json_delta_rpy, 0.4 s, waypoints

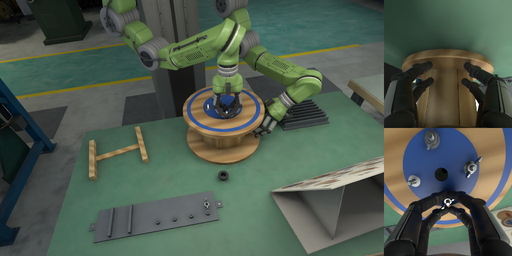R 392 -12 181, 0 0 -100, 47 88 0, 0, tips 19 -7 146, 18 5 145, -18 8 146, -18 -5 145. L 386 116 44, -27 -64 -72, 92 -39 -1, 60, tips 19 38 147, 18 -38 147, -18 -38 147, -18 38 147. Base. Camera 887 -326 660, -68 25 -68, 42 90 -9

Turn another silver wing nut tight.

{"right": {"position": {"x": 0.6, "y": 0.0, "z": -0.6}, "rotation": {"roll": -0.1, "pitch": 0.1, "yaw": -11.8}, "thumb": {"thumb_x": 0.0, "thumb_y": 3.3, "thumb_z": -1.3}, "index": {"index_x": 0.0, "index_y": 1.0, "index_z": 0.0}, "middle": {"middle_x": 0.0, "middle_y": -3.8, "middle_z": -1.6}, "ring": {"ring_x": 0.0, "ring_y": 1.4, "ring_z": -1.2}}, "left": {"position": {"x": -1.3, "y": 0.3, "z": -6.1}, "rotation": {"roll": 0.1, "pitch": 0.6, "yaw": -0.2}, "thumb": {"thumb_x": 0.2, "thumb_y": 0.8, "thumb_z": 0.1}, "index": {"index_x": 0.0, "index_y": 1.1, "index_z": 0.3}}, "base": {"forward": -0.4, "left": 0.0, "turn_left": 0.0}}
